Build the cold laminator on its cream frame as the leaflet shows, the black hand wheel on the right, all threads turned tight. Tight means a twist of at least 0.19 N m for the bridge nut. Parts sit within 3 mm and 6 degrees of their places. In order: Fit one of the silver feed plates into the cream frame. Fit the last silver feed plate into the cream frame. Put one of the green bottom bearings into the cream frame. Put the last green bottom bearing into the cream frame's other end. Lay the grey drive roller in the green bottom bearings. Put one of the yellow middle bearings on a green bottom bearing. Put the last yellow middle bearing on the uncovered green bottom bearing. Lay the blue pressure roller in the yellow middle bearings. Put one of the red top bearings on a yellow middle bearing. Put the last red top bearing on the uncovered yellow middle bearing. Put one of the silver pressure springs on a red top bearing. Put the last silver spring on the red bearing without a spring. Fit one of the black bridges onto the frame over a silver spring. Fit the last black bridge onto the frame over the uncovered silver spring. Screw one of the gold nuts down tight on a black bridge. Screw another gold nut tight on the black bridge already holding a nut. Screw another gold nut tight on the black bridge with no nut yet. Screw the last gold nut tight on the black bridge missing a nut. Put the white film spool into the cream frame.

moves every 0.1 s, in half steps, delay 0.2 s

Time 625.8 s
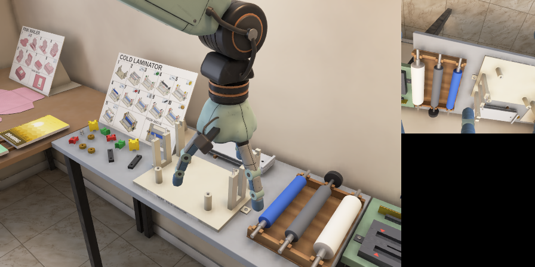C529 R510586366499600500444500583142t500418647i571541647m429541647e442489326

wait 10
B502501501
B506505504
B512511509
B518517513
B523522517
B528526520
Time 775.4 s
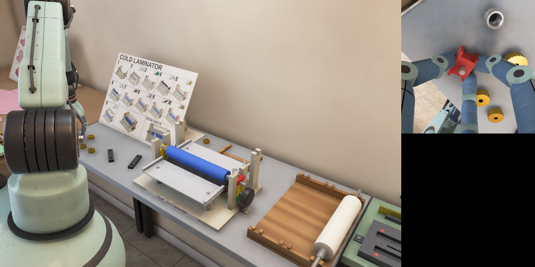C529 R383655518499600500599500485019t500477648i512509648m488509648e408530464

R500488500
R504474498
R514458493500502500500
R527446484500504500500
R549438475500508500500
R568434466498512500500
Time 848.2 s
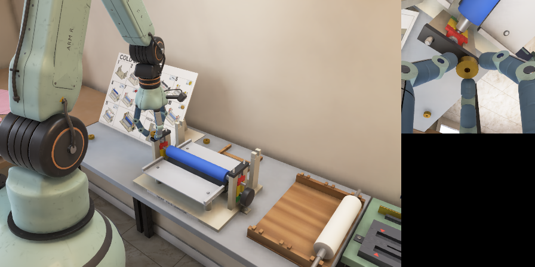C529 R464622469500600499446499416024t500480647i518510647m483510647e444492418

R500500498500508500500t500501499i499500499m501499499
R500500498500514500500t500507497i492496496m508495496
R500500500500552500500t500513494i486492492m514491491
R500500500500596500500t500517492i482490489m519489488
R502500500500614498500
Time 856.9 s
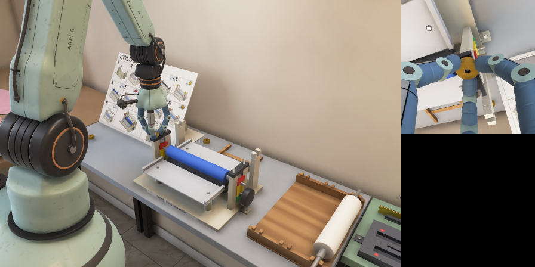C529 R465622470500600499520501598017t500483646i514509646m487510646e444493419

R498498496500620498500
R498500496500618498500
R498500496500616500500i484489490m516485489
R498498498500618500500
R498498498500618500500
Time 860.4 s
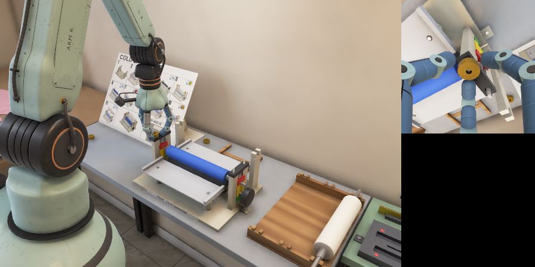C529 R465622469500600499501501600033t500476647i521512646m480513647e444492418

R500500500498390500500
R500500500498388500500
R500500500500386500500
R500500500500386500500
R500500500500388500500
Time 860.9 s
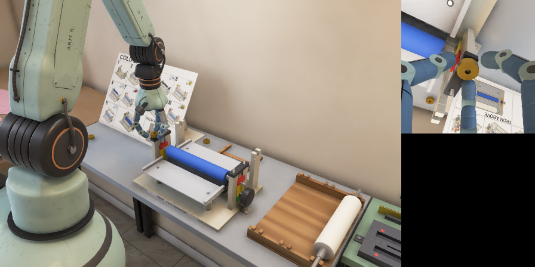C529 R465622469500600499414501551033t500476647i521512646m480513647e444492418

R500500500500388500500
R500500500500388500500
R500500500500394500500
R500500500500436500500
R500500500500478500500
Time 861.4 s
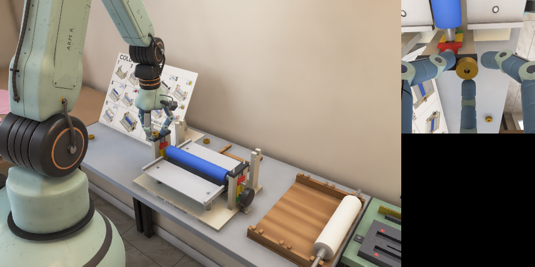C529 R465622469500600499414500449033t500476647i521512646m480513647e444492418

hold
hold
R500500500500504500500t500505500i496498500m504497500
R500500500500506500500
R500500500500506500500t500505500i496498500m504497500
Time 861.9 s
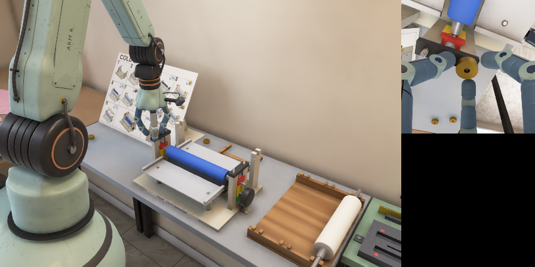C529 R465622469500600499425500434032t500476647i521512646m480513647e444492418

R500500500500508500500t500505500i496497500m505497500
R500500500500508500500t500500499i496497500
R500500500500506500500t500499499i496497500m500500499
R500500498500506500500t500502499i499500500m502498499
R500500500500514500500t500508498i493497497m509494496
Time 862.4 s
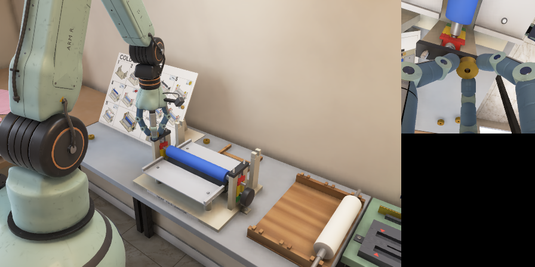C529 R465622469500600499421500439022t500480647i516509647m484510648e444492418

R500500500500554500500t500513495i488494493m515491492
R500500500500596500500i487493493m515491492
R500500498500616500500t500512494i486493492m515490491
R500500498500618500500t500514494i485492491m517489490
R500500498500618500500t500515493i483490490m519488489
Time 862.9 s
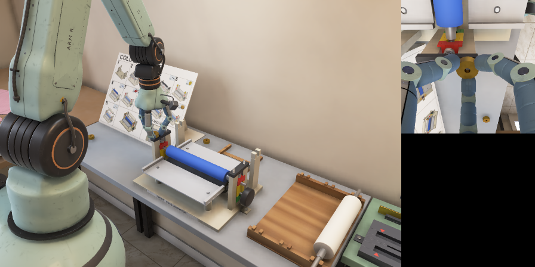C529 R465622470500600499401500486019t500482646i514508646m485509647e444492418

R500500498500618500500t500515493i483490489m520488488
R500500498500620500500i483489489
R500500498500618500500
R500500498500620500500
R500498498500620500500
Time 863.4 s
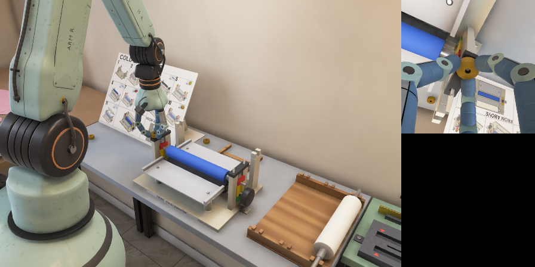C529 R465623470500600499444501583018t500483646i514508646m485509647e444493418

R500498498500618500500
R498500498500618500500
R498500498500620500500
R498498498500618500500
R498498498500620500500i481491488m518486488
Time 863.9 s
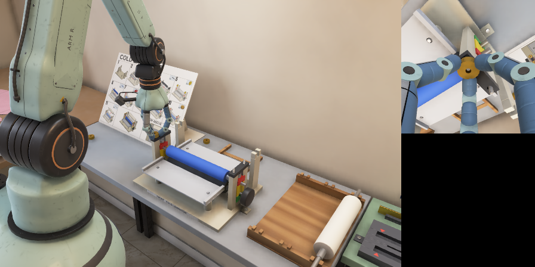C529 R465623469500600499550501587018t500483646i515508646m486510647e444493419

R500500498500614500500
R500500498500596500500i478495489m515482489
R498498498500574500500
R498498498500564498500i477498489m512480489
R500498498500560498500
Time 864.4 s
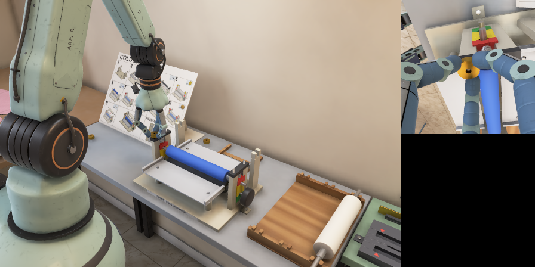C529 R465623469500600499600500498017t500483646i517504646m489513646e445493419

R500498498500546500500i476500489m511479489
R500498498500532500500
R500500498500488500500i475502489m511477489
R500500498500476500500
Rt501513494i475503489m511476489
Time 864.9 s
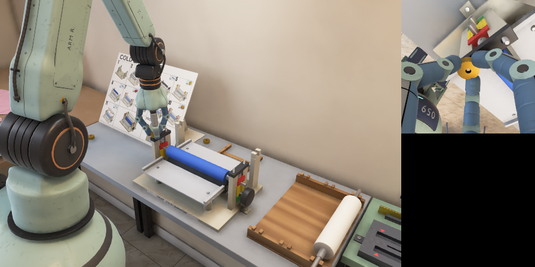C529 R465623470500600499594499465017t500483646i517503645m489513646e445493419

hold
hold
R500502498500506500500t501514494i475503489m512476488
R500504498500512500500
R500504498500518500500
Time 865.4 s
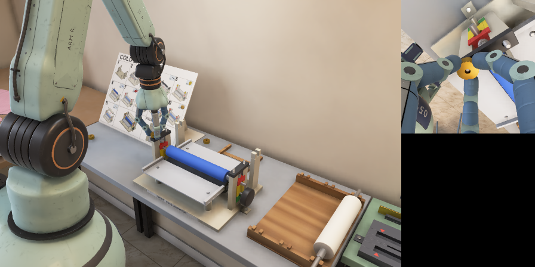C529 R465623470500600499596500472017t500483646i516504645m488512647e445493419

R500504498500522500500
R500504496500520500500
R498504496500514500500
R500500500500500500500t501514493m512476487
hold
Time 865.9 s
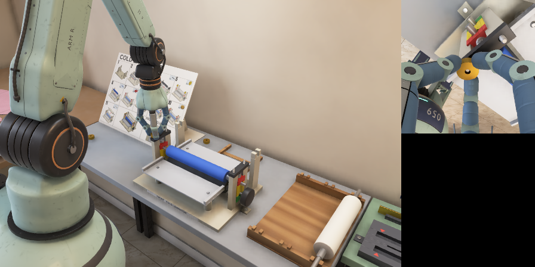C529 R465623470500600499591499458017t500483646i516504645m488512647e445493419

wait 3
Rt501513494i477502490m513478488
Rt501506497i490499496m508492495
Rt500499500i500501500m499500500
R500498500t500498500i502502500m498501500
Rt500496500i503503500m495501500
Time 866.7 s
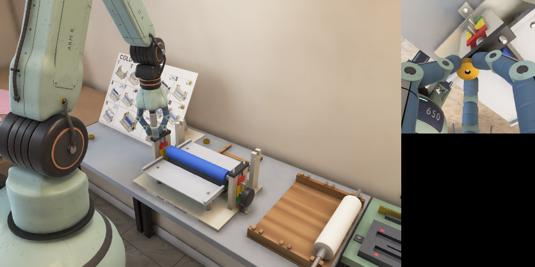C529 R465623470500600499592499461019t500482646i517503646m487513647e445493419

Rt500490500i507508500m489503500
Rt500492500i507509501m490502500
Ri504506501m494501500
Rm498499500
R500498500i500501500
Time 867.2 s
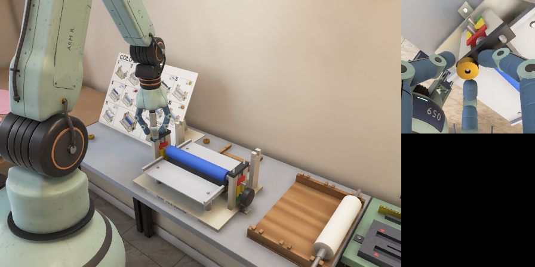C529 R465622470500600499592499460038t500473646i524512646m477515647e445493419

R500496500i500501500
R500494500
R500492500
R500494500
hold
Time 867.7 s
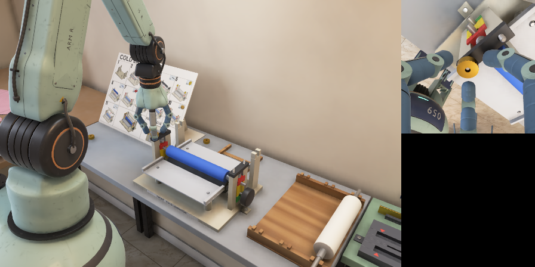C529 R465621470500600499592499460039t500473646i524513647m476514647e444492418

hold
R500486500
R498472500500496500500
R488470505500486500500
R477472513500472500500
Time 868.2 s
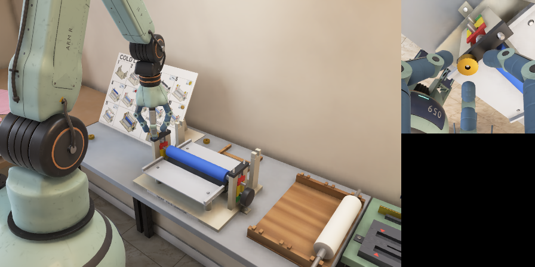C529 R465618470500600499592499461039t500473646i524513647m476514647e443491415

R463482520500456500500
R451494525500442500500
R440508532500428502500
R430516538498416502500
R424522541500410502500
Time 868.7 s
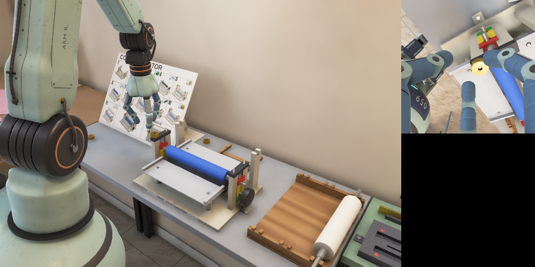C529 R454615476500600499600500506039t500473646i524514647m476514647e440491416

R424528539500410502500
R424532537500410502500
R424534541500408502500
R424538541500408502500
R424540539502408502500
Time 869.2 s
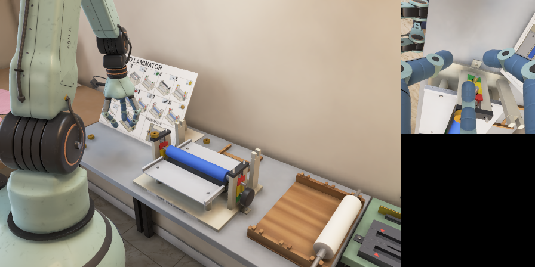C529 R435621485500600499567501575039t500473646i524514647m476514647e435496428

R424540539502410502500
R424542539500408502500
R424544539500408502500
R426544541502410502500
R426544539502412502500
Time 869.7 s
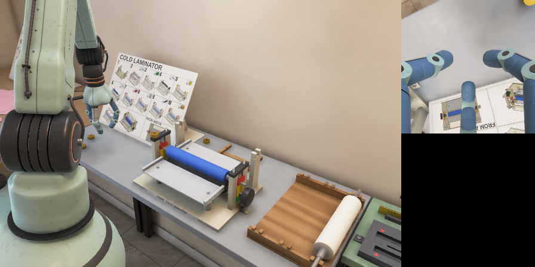C529 R414632496500600498485502599039t500473646i524514647m476514647e426505443

R432544534500418500500
R442540530500430500500
R453532525502444502500
R471524516502462502500
R483518509500476502500
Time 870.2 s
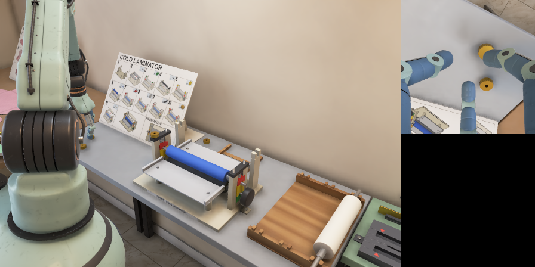C529 R396644506501600499422501562039t500473646i524514647m476514647e416516454

R492510504500490500500
hold
hold
hold
R500508500
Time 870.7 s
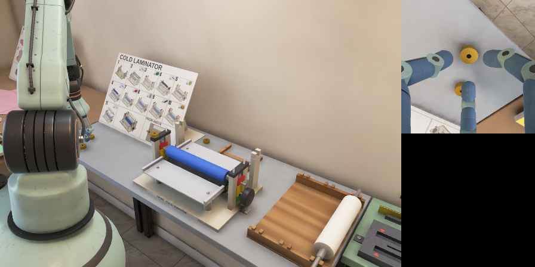C529 R393647507500600499413501549039t500473646i524514647m476514647e414518456

R498518500500498502500
R498530500
R500534500
R500530502502500500500
R500520500
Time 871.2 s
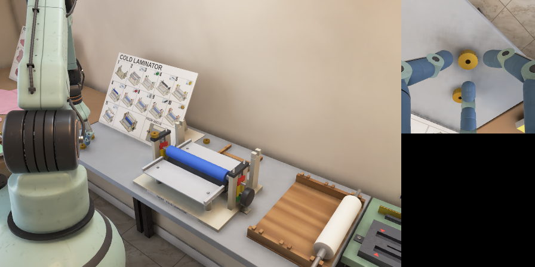C529 R392653507500600499413500549039t500473646i524514647m476514647e413522459

R500510500
hold
R500500500
hold
Rt500505500i496498500m505497500
hold
Rt500505500i496498500m505497500
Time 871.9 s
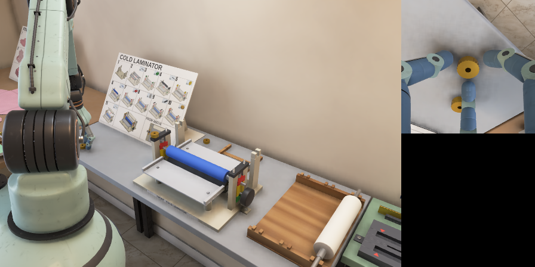C529 R392656507500600500413500549039t500473646i524513647m476514647e413523460

Rt500505500i496498500m505497500
Rt500505500i496498500m505497500
Rt500505500i496498500m505497499
Rt500505500i496497500m505496499
Rt500499500i496497500m500499499
